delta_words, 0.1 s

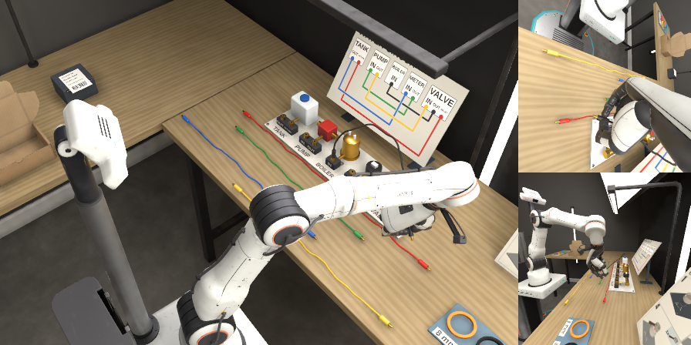R 354 1252 889, 32 88 35, -95 32 5, 0, tips 25 51 154, 27 77 157, 9 62 96, -14 59 85, -30 57 78. Base. Camera 1373, -2 75 66, 100 3 0

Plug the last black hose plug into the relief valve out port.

R left 7 up 16 away 35 tipaway 18 cw 5 open 1t501514493i501486491m500501499r500500500l500500499 B500500500
